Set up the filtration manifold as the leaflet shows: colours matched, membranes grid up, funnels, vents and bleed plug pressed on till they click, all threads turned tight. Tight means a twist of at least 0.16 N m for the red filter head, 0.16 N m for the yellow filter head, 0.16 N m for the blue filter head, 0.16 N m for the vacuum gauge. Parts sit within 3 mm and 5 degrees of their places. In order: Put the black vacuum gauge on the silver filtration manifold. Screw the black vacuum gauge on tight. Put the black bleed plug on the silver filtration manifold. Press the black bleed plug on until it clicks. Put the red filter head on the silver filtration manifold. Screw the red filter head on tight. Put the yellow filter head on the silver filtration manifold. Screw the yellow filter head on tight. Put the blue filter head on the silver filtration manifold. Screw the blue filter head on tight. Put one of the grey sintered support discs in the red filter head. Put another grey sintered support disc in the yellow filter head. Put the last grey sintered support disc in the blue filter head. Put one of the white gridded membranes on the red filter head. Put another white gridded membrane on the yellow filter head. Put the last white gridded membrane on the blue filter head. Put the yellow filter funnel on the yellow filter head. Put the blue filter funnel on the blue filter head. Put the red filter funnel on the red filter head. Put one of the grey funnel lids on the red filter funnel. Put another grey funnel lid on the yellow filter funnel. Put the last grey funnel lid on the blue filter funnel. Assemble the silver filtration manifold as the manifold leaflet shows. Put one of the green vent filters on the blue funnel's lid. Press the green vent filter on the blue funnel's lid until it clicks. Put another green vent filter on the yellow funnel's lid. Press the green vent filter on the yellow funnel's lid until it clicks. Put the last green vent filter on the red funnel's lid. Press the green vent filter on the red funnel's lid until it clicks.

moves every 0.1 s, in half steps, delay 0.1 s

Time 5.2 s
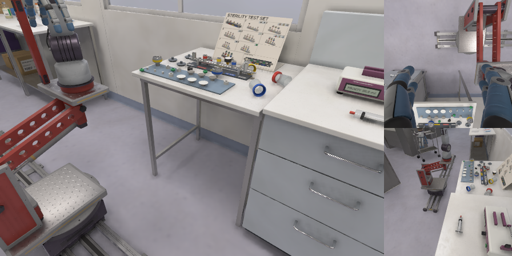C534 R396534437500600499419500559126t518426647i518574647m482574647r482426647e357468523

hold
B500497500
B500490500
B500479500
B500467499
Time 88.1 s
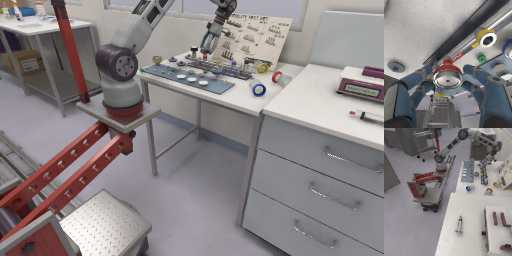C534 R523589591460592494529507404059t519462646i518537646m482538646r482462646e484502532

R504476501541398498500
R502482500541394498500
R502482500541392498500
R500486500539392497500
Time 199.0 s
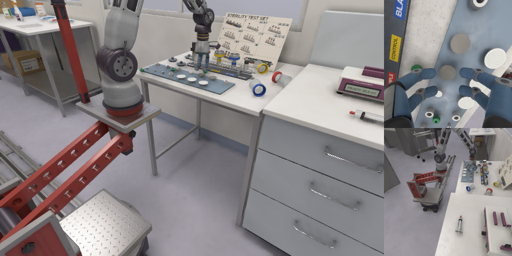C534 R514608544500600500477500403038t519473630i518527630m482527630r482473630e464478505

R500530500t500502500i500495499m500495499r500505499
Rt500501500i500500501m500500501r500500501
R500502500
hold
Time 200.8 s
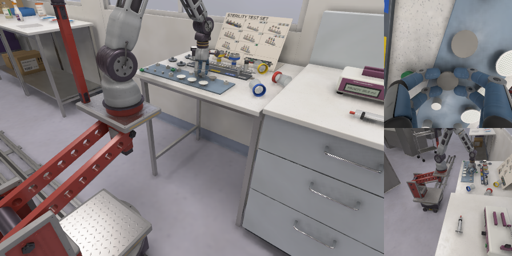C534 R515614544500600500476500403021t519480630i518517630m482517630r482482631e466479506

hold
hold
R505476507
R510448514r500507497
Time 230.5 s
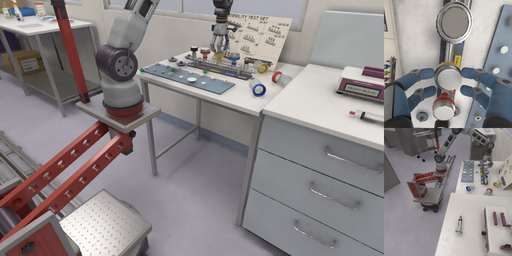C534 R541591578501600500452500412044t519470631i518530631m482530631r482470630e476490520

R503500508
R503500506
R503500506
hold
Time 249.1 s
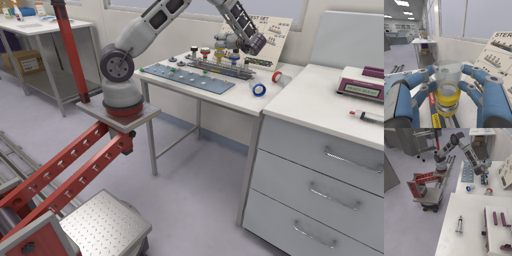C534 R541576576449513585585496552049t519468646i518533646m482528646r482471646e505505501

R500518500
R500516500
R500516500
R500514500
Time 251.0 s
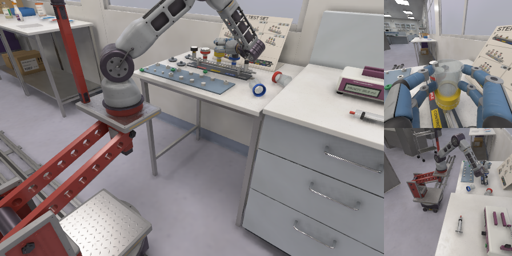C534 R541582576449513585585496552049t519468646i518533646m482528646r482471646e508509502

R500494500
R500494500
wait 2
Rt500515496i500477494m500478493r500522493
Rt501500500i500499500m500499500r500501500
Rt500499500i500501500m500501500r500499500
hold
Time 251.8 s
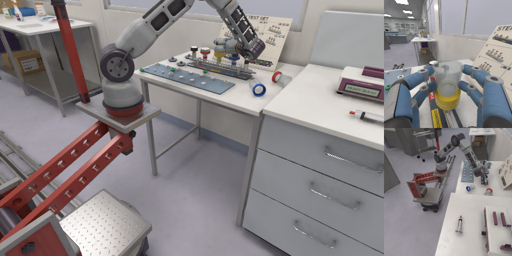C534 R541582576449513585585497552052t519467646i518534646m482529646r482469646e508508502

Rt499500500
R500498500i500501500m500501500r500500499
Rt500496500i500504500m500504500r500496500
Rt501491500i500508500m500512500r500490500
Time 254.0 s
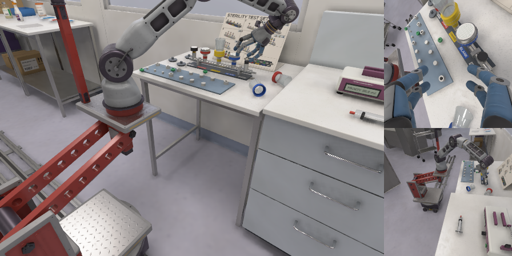C534 R568584527451586517585541534075t519454646i518546646m482546646r482454646e509508495

R544542413425512447500
R537538424431514442500
R526530443440514437500
R517524462450510439500
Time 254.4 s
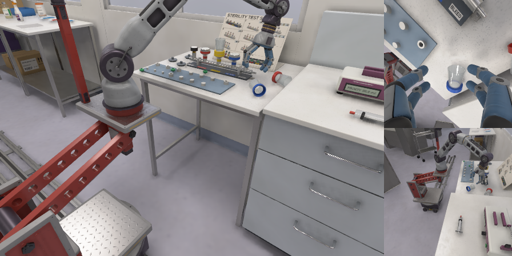C534 R577592510486596477598517509075t519454646i518546646m482546646r482454646e501499499

R506512483469504459500
R501506496486502482500
R500502500497500495500
hold
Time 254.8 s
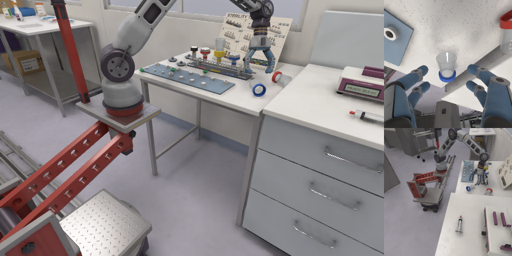C534 R578593508502593464600500506076t519454646i518546646m482546646r482454646e496496501

hold
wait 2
R498500502
hold
hold
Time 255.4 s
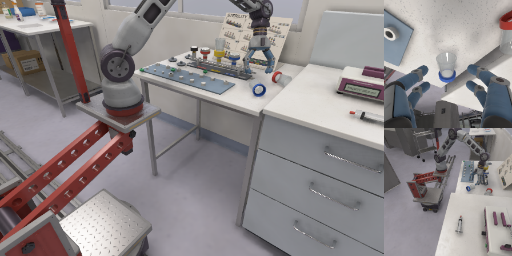C534 R578593508503593464600500506076t519454646i518546646m482546646r482454646e496495501

hold
R499526490t500502500i500498500m500498500r500502500
R499550482500498500500t500504500i500496500m500496500r500505500
R499566476t500512500i500483499m500483499r500517499
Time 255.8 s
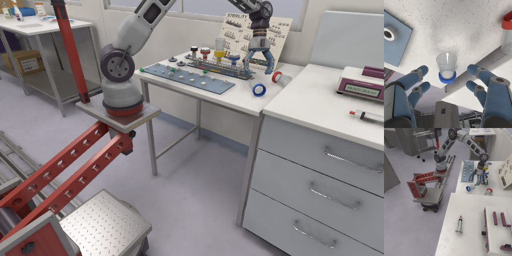C534 R578598506502593464600500507073t519456646i518545646m482544646r482455646e497496501

R499562476t500502500i500498500m500498500r500502500
R501554480
R500536486r500493501
R501518492
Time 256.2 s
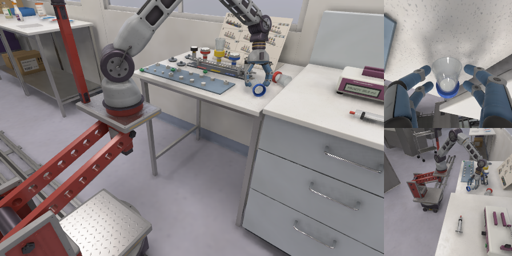C534 R578608502503593464600500507067t519459646i518541647m482541646r482459646e500499500

hold
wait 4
Rt500504500i500496500m500496500r500503500
Rt500505500i500495500m500495500r500505500
Ri500495500
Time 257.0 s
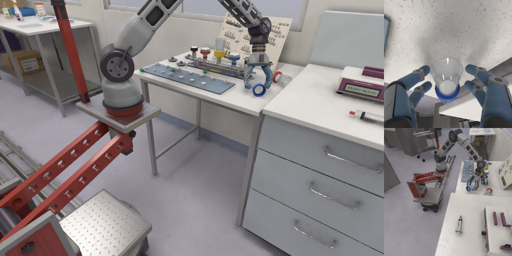C534 R578609502503593464600500507065t519460646i518541646m482541646r482458647e500499500

Rt500505500i500495500m500495500r500505500
Rt500505500i500495500m500495500r500505500
Ri500495500m500495500r500505500
Rt500504500i500495500m500495500r500505500
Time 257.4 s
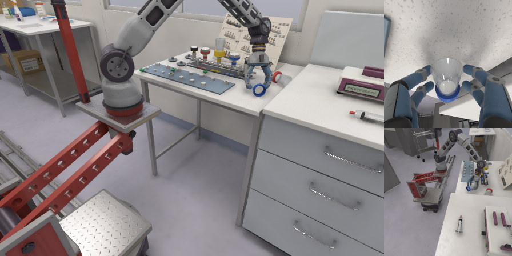C534 R578609502503593464600500507053t519466646i518535647m482535646r482464647e500499500

Rt500501500i500499500m500495500r500505500
Rt500499500m500495500r500505500
Rt500499500m500495500r500505500
Rm500499500r500505500
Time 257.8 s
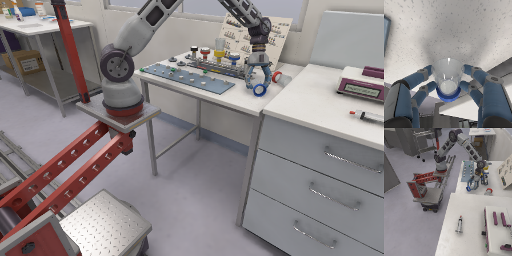C534 R578609502503593464600500507053t519465646i518534647m482530647r482470647e500499500

Rt500506499i500492498m500492498r500508498
Rt500518496i500475493m500476492r500524492
Rt500528491i500461485m500462484r500538483
Rt500530489i500458483m500459481r500542480
hold
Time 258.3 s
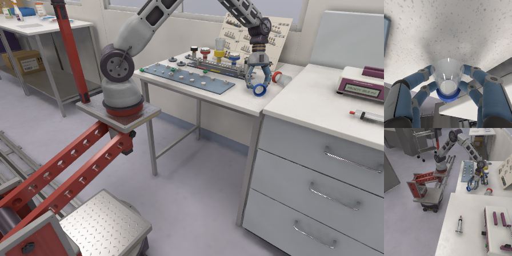C534 R578609502503593464600500507047t519468646i518531646m482528646r482472646e500499500

hold
R498478512512500516500i500460483r500540481
R494454525526500532500
R489432547536498543500
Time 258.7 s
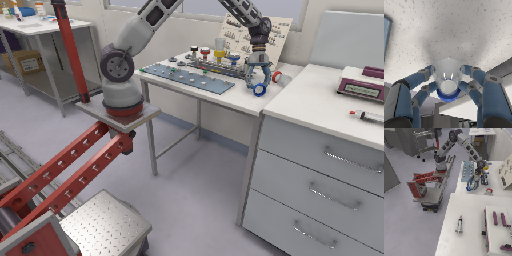C534 R577607503497595468600506507046t519469646i518531646m482528646r482472646e502500498

R482424568544496545500
R478420588551494543500
R473420595555492540500
R469426605560488535500
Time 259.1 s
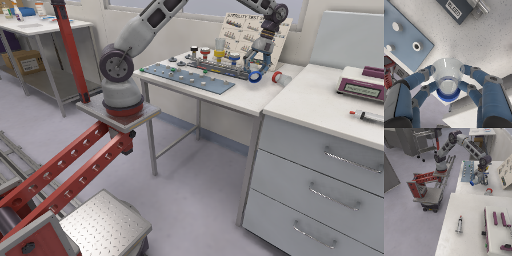C534 R573592518470595496594531515046t519469646i518531646m482528646r482472646e506504497

R467428606563486529500
R466438610569486526500
R466446610576486523500
R469458607584486518500
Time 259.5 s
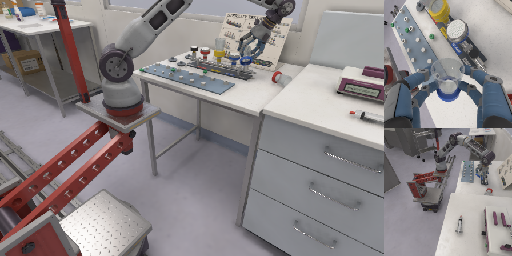C534 R566579540451581531585536539046t519469646i518531646m482528646r482472646e508507497

R470472599589486512500
R477498578588488504500
R484518554583492499500
R492520527555496498500
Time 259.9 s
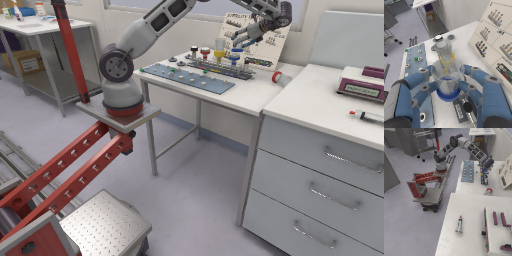C534 R560574559442550565578511561046t519469646i518531646m482528646r482472646e511511497

R497510510524500499500
hold
hold
hold
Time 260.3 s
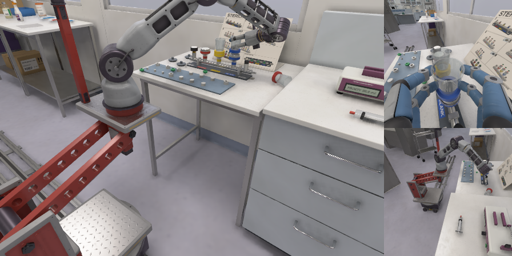C534 R559576562442539572578500563046t519469646i518531646m482528646r482472646e512512497

R502508502
R504516503498500500500
R504520503
R502518500
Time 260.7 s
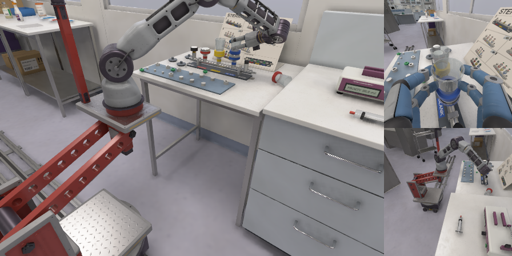C534 R560579562442539571578501563046t519469646i518531646m482528646r482472646e513514497

R500518500
R500516500
hold
hold
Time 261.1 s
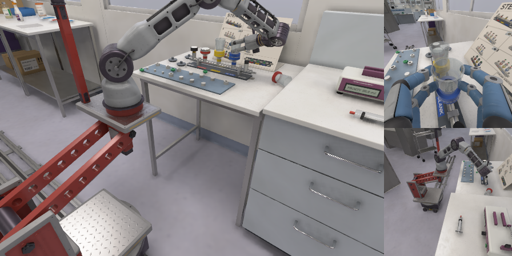C534 R560581562442539571578501563046t519469646i518531646m482528646r482472646e514515497

hold
R500506500
R500512500
R500516500
R502520500
R502520500
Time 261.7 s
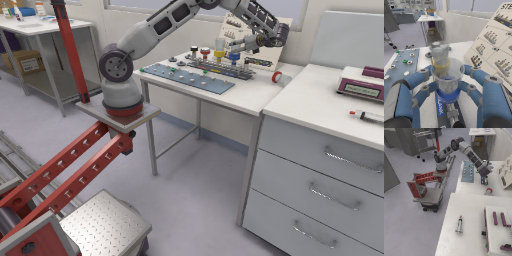C534 R560582562442539572578500563046t519469646i518531646m482528646r482472646e514515497

hold
R500518500
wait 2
R500512500
R500506500
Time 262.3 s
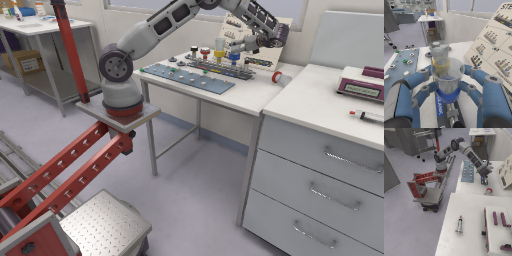C534 R560582562442539572578500563046t519469646i518531646m482528645r482472646e514515497

R500500500
R500494500
hold
hold
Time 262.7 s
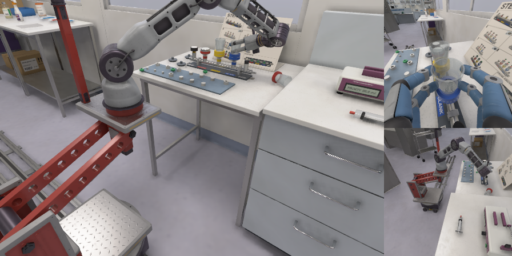C534 R560581562442540571578501563046t519469646i518531646m482528646r482472646e514515497

Rt500522493i500468489m500469488r500531488
Rt500508499i500489498m500489498r500511498
Rt500499500i500500501m500500501r500500501
Ri500501500m500501500r500499500
hold
Rt500500499i500500499m500500499r500500499
Rt500498500i500502500m500502500r500498500
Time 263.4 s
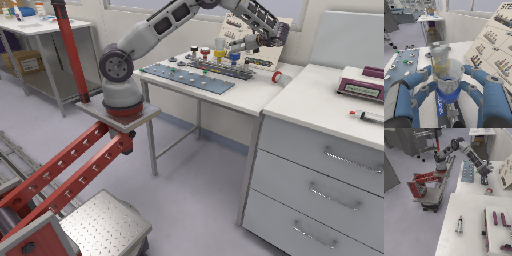C534 R560581562442539571578501563052t519466646i518534646m482531646r482470646e514515497

Rt500493500i500506500m500508500r500492500
Rt500490500i500509500m500512500r500487499
Rt500494501i500506501m500509501r500490500
Rt500499500i500503500m500505500r500495500
hold
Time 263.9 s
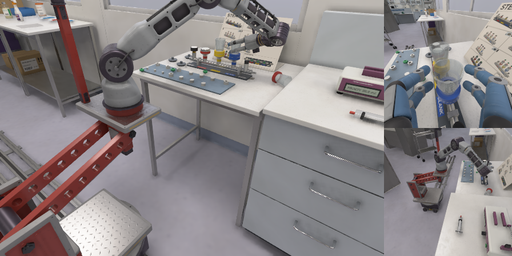C534 R560581562442539571578501563068t519458646i518541646m482541647r482459646e514515497

Rt500501500
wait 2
R516490484493500493500t500497500i500503500m500503500r500497500
R535480466484500486500t500495500i500505500m500505500r500495500
R558482445475502478500
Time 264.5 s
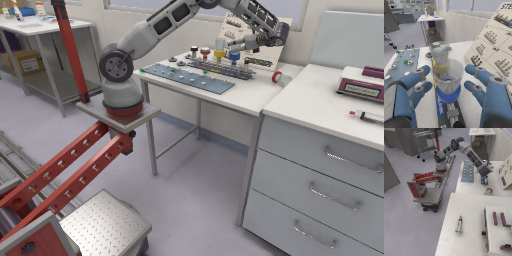C534 R562580560443543570578500563068t519458646i518542646m482542646r482458646e514514496

R575498438471504476500
R591512428469506474500r500499500
R599522427470508472500
R602528423470508472500
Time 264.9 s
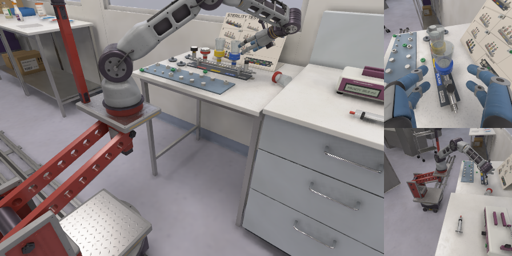C534 R578580547454565561580499561076t519454646i518546646m482546646r482454646e517518492

R601530425470508472500
R601532427470510472500
R599532429472510470500
R592532434472512470500
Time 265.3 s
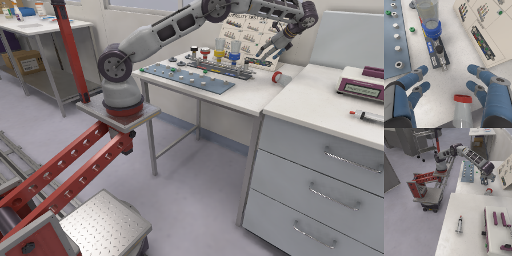C534 R601587530474585546583495556076t519454646i518546646m482546646r482454646e524529488

R583528443472512470500
R565522454474512470500
R547518468476512472500
R523508483482508481500
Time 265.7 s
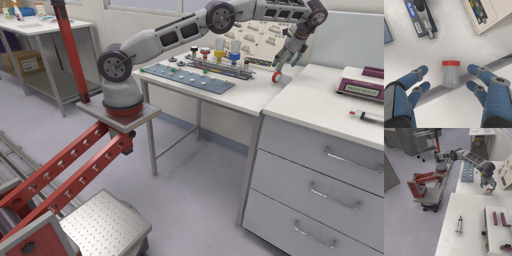C534 R615592520493594534585488551076t519454646i518546646m482546646r482454646e525532488

R509504495
R502500500498500498500
R500500502
hold
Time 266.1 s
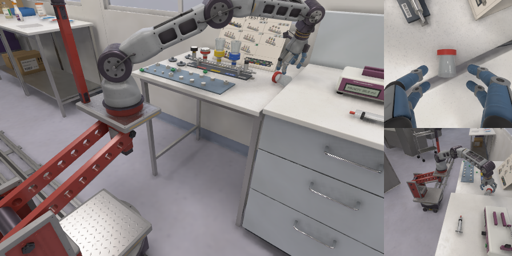C534 R617593518499596528585486550076t519454646i518546646m482546646r482454646e524529489

hold
R494524513511500506500t500503500i500497500m500497500r500503500
R488548529521498511500t500508500i500489500m500489500r500511500
R487570535522498513500t500502500i500498500m500498500r500501500
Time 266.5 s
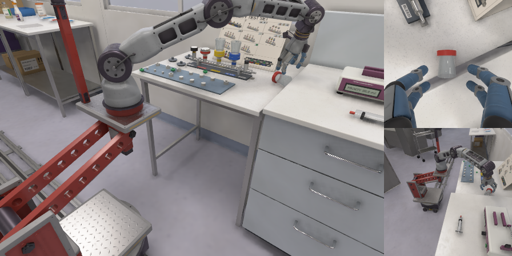C534 R616597521495594535586486549070t519457646i518543646m482543646r482457646e525531488

R489566533515498508500t500504500i500494500m500494500r500506500
R492556525509500505500t500498500i500503500m500503500r500497500
R495538520
R499522510
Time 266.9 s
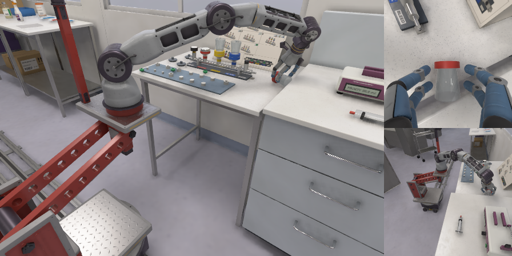C534 R614608527491590542586486549067t519458646i518541646m482541646r482459647e527536489

hold
hold
hold
hold
hold
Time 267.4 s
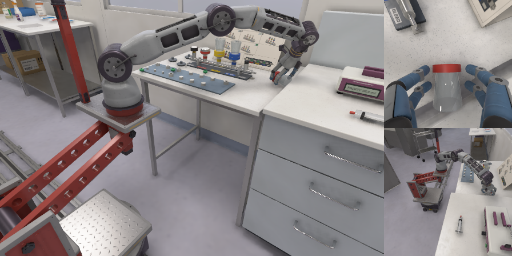C534 R614609527491590542586486549069t519457646i518542646m482542646r482458646e527537489

R500498498
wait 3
Rt500502500i500498500m500498500r500502500
Rt500505500i500495500m500495500r500505500
hold
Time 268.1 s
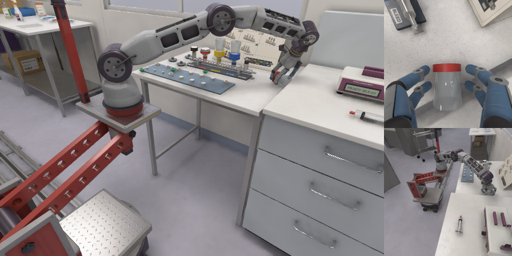C534 R614609527491590542586486549066t519459646i518541646m482541646r482459646e527536489

Rt500505500i500495500m500495500r500505500
Rt500505500i500495500m500495500r500505500
Rt500505500i500495500m500495500r500505500
Rt500505500i500495500m500495500r500505500
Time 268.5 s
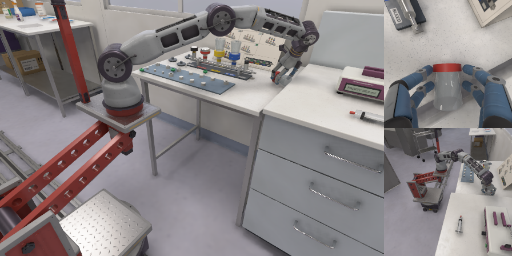C534 R614609527491590542586486549054t519465646i518535646m482535646r482465647e527537489

Rt500501500i500495500m500495500r500505500
Rt500499500i500501500m500495500r500505500
Ri500501500m500499500r500505500
Rt500512498i500485497m500486497r500515497
Rt500524493i500468490m500469489r500531489
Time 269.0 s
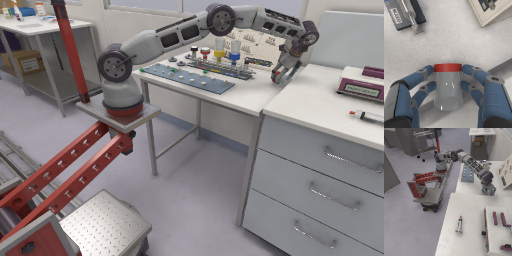C534 R614609527491590542586486549052t519466646i518534646m482532647r482469647e527536489

Rt500532489i500456482m500457481r500542481
Rt500530489
hold
Rt499528490
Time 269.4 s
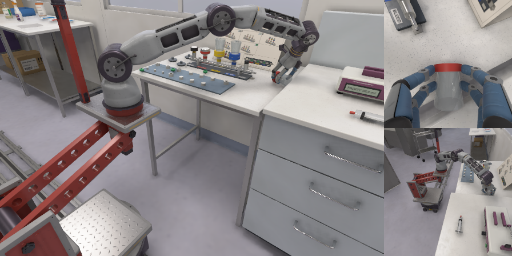C534 R614609527491590542586486549047t518469646i518532646m482530646r482470646e527537489

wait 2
R494484503489496505500
R485464506478492511500
R464438513468492516500
R443420514459492517500
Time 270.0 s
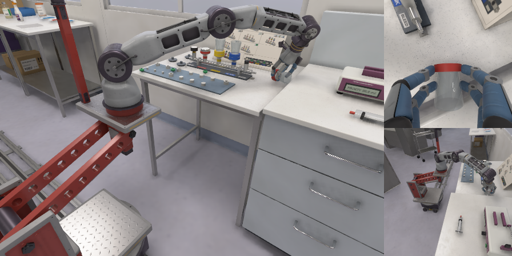C534 R610603528484594530585498553047t518469646i518532646m482530646r482470646e527540493

R424402524456490514500
R413398532456490512500
R401396541457490506500
R397400544457492502500
